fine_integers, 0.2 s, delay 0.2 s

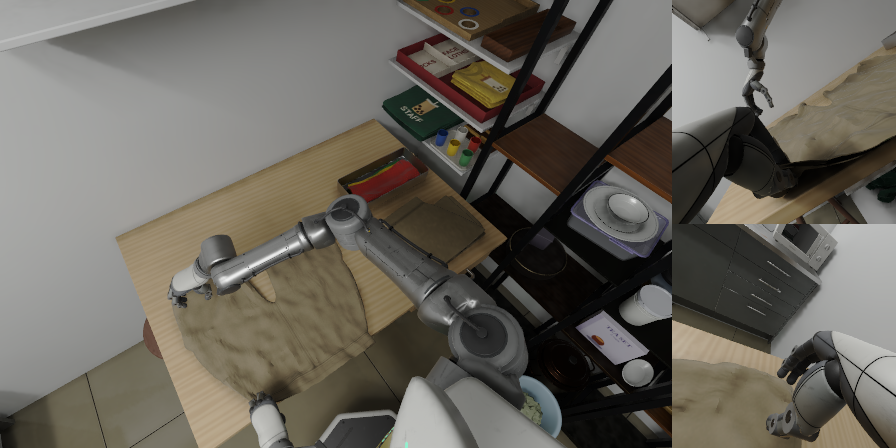R 733 -2 115, 2 4 -100, 58 81 5, 49, tips 13 18 134, 25 83 136, 7 83 135, -11 84 131. L 401 43 31, 49 -18 -85, -82 23 -52, 0, tips 17 -39 135, 19 -55 135, 8 -52 136, -12 -51 132. Base. Camera 182 41 1087, 36 -43 -83, -76 -65 2
73334,-225,11508,9595,29792,738,4874,1328,1846,13433,2478,8343,13574,659,8337,13517,-1125,8389,13137,40119,4301,3103,-16593,22138,-6579,0,1657,-3921,13535,1875,-5453,13543,806,-5197,13582,-1155,-5142,13166,0,0,0

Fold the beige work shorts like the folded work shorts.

73336,-220,11520,9595,29790,740,4849,1273,1837,13428,2476,8346,13572,657,8340,13514,-1122,8398,13137,40169,2345,3152,-16209,22540,-6756,0,2068,-7047,12247,2119,-3766,12862,601,-4313,13105,-1155,-5180,13126,-2,460,378
